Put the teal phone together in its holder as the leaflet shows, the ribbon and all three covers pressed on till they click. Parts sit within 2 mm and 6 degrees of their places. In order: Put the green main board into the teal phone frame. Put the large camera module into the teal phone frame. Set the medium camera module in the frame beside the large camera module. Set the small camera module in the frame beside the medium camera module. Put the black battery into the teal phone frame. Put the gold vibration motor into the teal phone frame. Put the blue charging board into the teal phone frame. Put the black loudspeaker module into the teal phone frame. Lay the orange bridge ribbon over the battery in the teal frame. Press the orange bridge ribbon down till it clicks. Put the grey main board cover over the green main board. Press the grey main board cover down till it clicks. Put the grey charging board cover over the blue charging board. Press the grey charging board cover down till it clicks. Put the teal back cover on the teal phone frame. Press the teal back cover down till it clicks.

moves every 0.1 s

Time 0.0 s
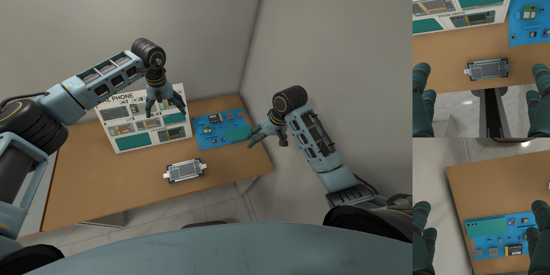C559 R559642334500600500401500489112t519434631i519566631m481566631r481434631e590607266 L463622355500600500599500511112t519566631i519434631m481434631r481566631e417566294

R500499499 L499499498
hold
hold
L500500499
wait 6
B502502505
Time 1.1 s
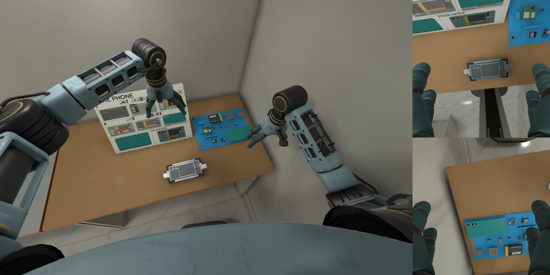C559 R559642334500600500401500489112t519434631i519566631m481566631r481434631e590607266 L463622356500600500599500511112t519566631i519434631m481434631r481566631e417566294

B508507517
B517514533
B525521549
B531527562
B534531570
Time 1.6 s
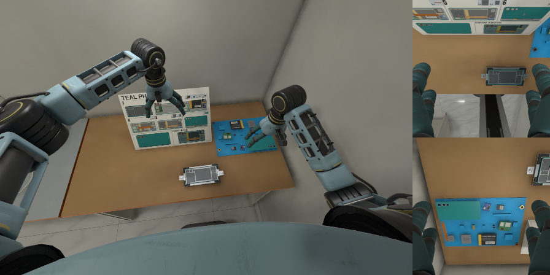C559 R558642334500600500401500489112t519434631i519566631m481566631r481434631e591607263 L462623356500600500599500511112t519566631i519434631m481434631r481566631e420566295

B536532573
B535532572
B532529567
B527525557
B521518543
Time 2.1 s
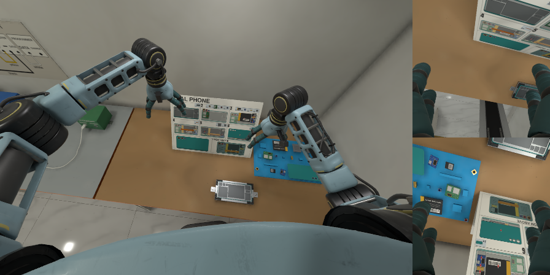C559 R560642333500600500401500489112t519434631i519566631m481566631r481434631e593607263 L464623355500600500599500511112t519566631i519434631m481434631r481566631e420566293

B513511527
hold
R504500497
hold
hold
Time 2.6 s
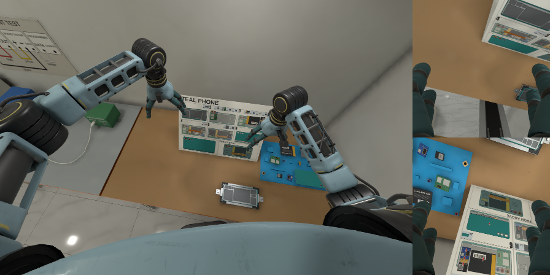C559 R559642334500600500401500489112t519434631i519566631m481566631r481434631e589607267 L463622355500600500599500511112t519566631i519434631m481434631r481566631e416566295

hold
hold
L497500500
hold
hold
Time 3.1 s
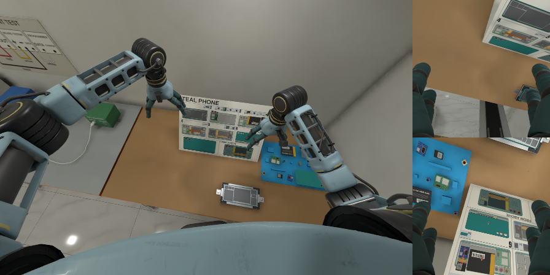C559 R559642334500600500401500489112t519434631i519566631m481566631r481434631e590607266 L464622355500600500599500511112t519566631i519434631m481434631r481566631e418566294

hold
hold
hold
hold
hold
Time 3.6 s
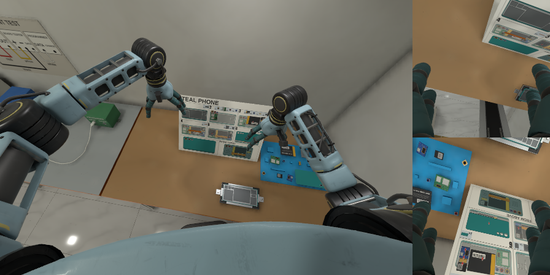C559 R559642334500600500401500489112t519434631i519566631m481566631r481434631e590607266 L463622355500600500599500511112t519566631i519434631m481434631r481566631e417566294

Rt500508500i500492500m500492500r500508500 L493496486
Rt500512500i500488500m500488500r500512500 L485493472
Rt500511500 L474491454
Rt500511499i500489499m500489499r500511499 L467491442
Rt500511500i500489500m500489500r500511500 L466493440500500500500
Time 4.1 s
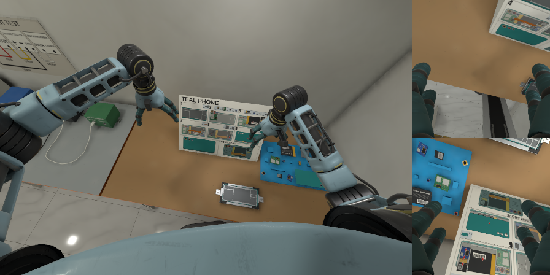C559 R559642334500600500401500489087t519449631i519552631m481552631r481448631e590607266 L456620343500600501599500511112t519566631i519434631m481434631r481566631e406566288

Rt500511495i500489497m500489497r500511497 L470496447
Rt500513488i500488490m500488490r500512490 L480498464
Rt500517482i500486485m500486485r500514485 L490499480
Rt500514484i500484483m500484483r500516483
Rt500510490i500487487m500487487r500513487
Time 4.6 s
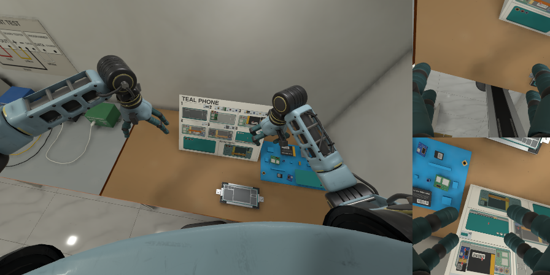C559 R559642334500600500401500489045t519471613i519532617m481532617r481468617e590607267 L450619332500600500599500511112t519566631i519434631m481434631r481566631e395566279

Rt500504496i500494494m500494494r500506494 L500500498
Rt500502498i500497496m500497496r500503496
Rt500502499i500498499m500498499r500502499
Rt500506497i500490496m500490496r500510496
R500499498t500502499i500497499m500497499r500503499 L499499498
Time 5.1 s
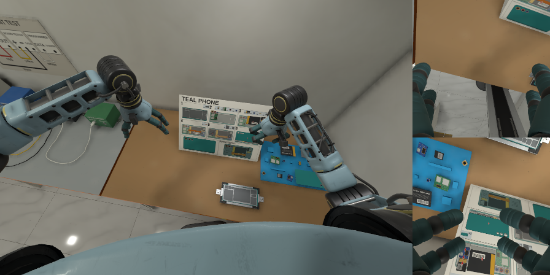C559 R559642334500600500401500489031t519477609i519524611m481524611r481476611e590607267 L450619332500600500599500511112t519566631i519434631m481434631r481566631e395566279

R500499498t500505498i500492496m500492496r500508496
Rt500497501i500504500m500504500r500496500 L500499498
R500499498
R500499498
Rt500498501
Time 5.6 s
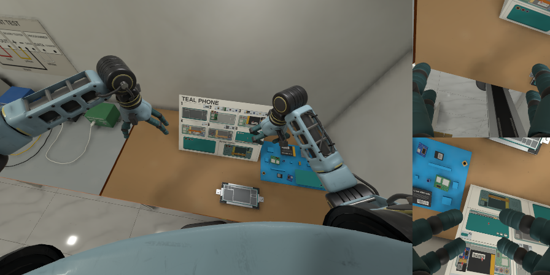C559 R559642334500600500401500489034t519475610i519525610m481525610r481475610e590607266 L450619332500600500599500511112t519566631i519434631m481434631r481566631e394566279

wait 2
R499499500500499500500
R496496503501496500500
R489491508503490500500e503493512
R481485514506481500500e508487521
R474480520508472499500e512479529
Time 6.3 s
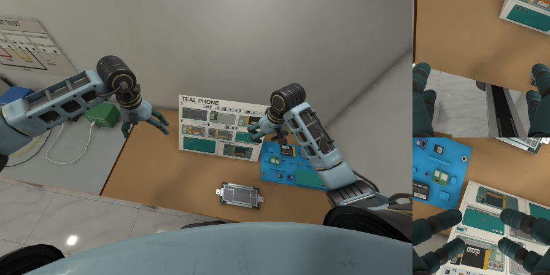C559 R557640336500600502402501481035t519474611i519526610m481526610r481474610e591606269 L450619332500600500599500511112t519566631i519434631m481434631r481566631e394566279

R471476523509464497500e516471536
R471474522509459496500e519462540
R476476519508455493500e523453541
R487479515505454491500e526445538
R503484511502455489500e529437532
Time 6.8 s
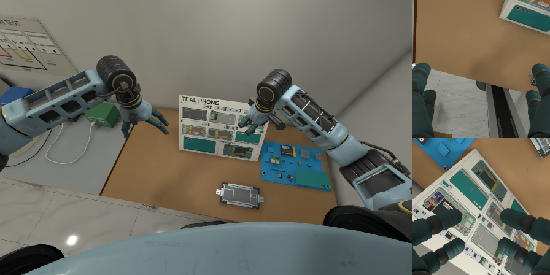C559 R547631344503599514425511434035t519474611i519526610m481526610r481474610e598591283 L450619331500600500599500511112t519566631i519434631m481434631r481566631e395566279

R521489507498458488500e531432523
R539493503495464489500e533430512
R554496498493471490500e533432501
R564497493491478493500e533437490
R568498488490485497500e530445482
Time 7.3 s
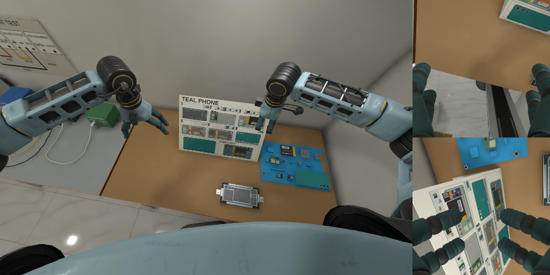C559 R560628346511599512466515407035t519474611i519526610m481526610r481474610e611566288 L450619331500600500599500511112t519566631i519434631m481434631r481566631e394566278

R566499484490491501500e527454476
R560500482491495504500e524464472
R551501481493498506500e520474472
R541502481495500508500e517482474
R530503483496501508500e513489478
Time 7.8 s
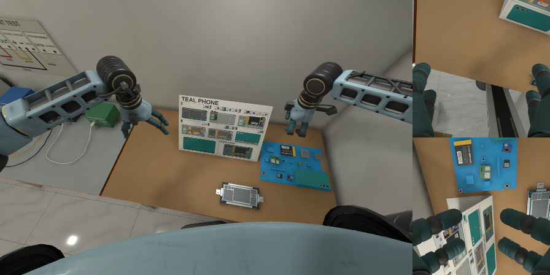C559 R582628340506600502474504403035t519474611i519526610m481526610r481474610e620552277 L450619331500600500599500511112t519566631i519434631m481434631r481566631e394566279

R520502487497501507500e509493485
R511501491
hold
hold
hold
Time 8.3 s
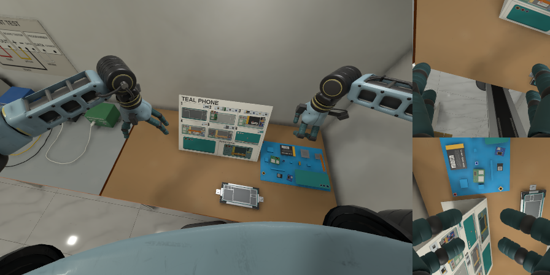C559 R587629337500600500473500404035t519474611i519526610m481526610r481474610e622550273 L450619332500600500599500511112t519566631i519434631m481434631r481566631e394566279

hold
R499500498 L499500498
R499504498e499504502 L499504498e500505500
R499510498e499510502 L499510498e500511500
R500518499e499519502 L499519499e501520501
R500526499e499526502 L499527499e501526501
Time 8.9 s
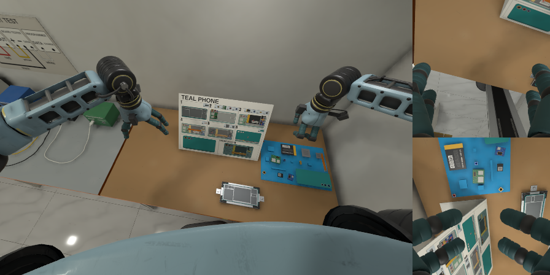C559 R587629337500600500473500404035t519474611i519526610m481526610r481474610e622549273 L450619332500600500599500511112t519566631i519434631m481434631r481566631e394565279

R500534499e499530503 L499534499e501531500
R499534499e499530503 L499533499e501531500
R499532499e499529502 L499531499e501530500
R499527499e499527501 L499527499e501528501
R500526499e500528501 L500527498e501528501
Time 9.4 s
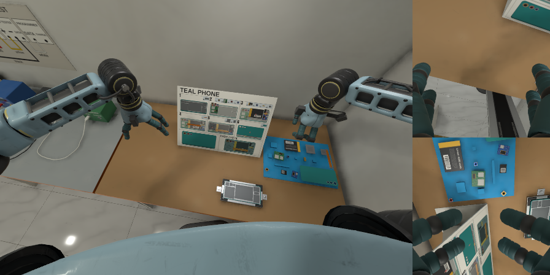C559 R587631337500600500473500404035t519474611i519526610m481526610r481474610e622549273 L450621332500600500599500511112t519566631i519434631m481434631r481566631e394566278

R500527498e500528501 L500528498e501528501
R500528499e499528501 L500528499e501528501
R499528499e499527502 L499528499e501528501
R499527499e499528501 L499527499e501528501
R499527499e499528501 L499527499e500528500
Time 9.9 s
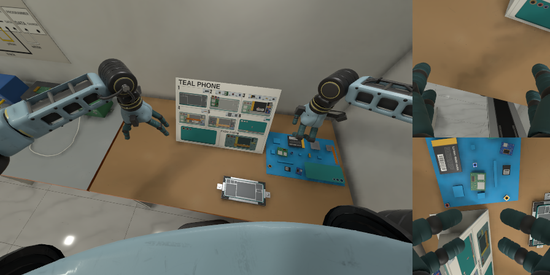C559 R587631337500600500473500404035t519474611i519526610m481526610r481474610e622550273 L450621332500600500599500511112t519566631i519434631m481434631r481566631e394567279

R499526499e500527501 L499527499e500528501
R500527498e500528501 L499528499e500529501
R499525499e500529500 L499526499e500529501
R499520499e500527499 L499521499e500527501
R499513499e499518500 L500513498
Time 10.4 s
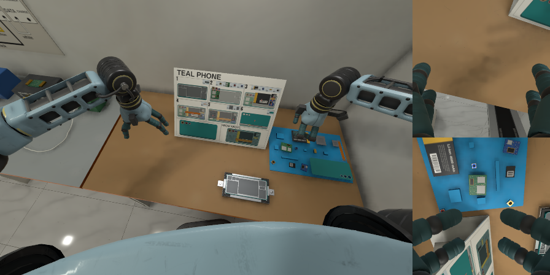C559 R587629337500600500473500404035t519474611i519526610m481526610r481474610e622549273 L450620332500600500599500511112t519566631i519434631m481434631r481566631e394565279

Re499509500 L500507498
hold
hold
hold
hold
R502502500
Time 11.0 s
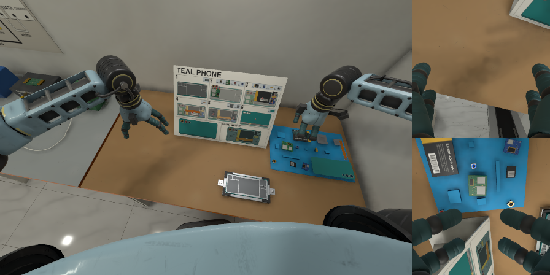C559 R587629337500600500473500404035t519474611i519526610m481526610r481474610e622550273 L450619331500600500599500511112t519566631i519434631m481434631r481566631e394566279

R504509500500501500500
R507536502500502500500
R509565502
R508584502500502500500
R506585501
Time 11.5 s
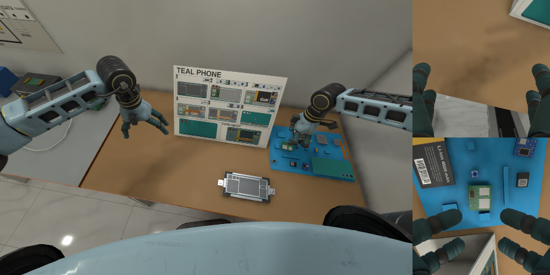C559 R590647338500600499471499404036t519474611i519526610m481526610r481474610e620553278 L450619332500600500599500511112t519566631i519434631m481434631r481566631e394566279

R503564499
R501538498
hold
L499499498
hold
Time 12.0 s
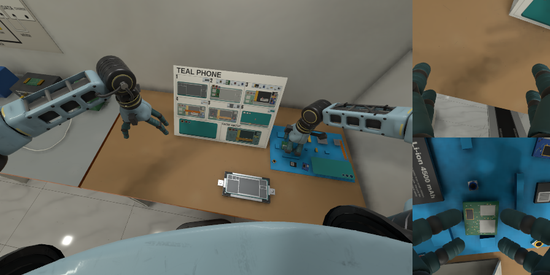C559 R591660338500600499471499404036t519474611i519526610m481526610r481474610e616558283 L450619331500600500599500511112t519566631i519434631m481434631r481566631e394566279

hold
hold
hold
R499502499
R499504499
R499508499501500499500
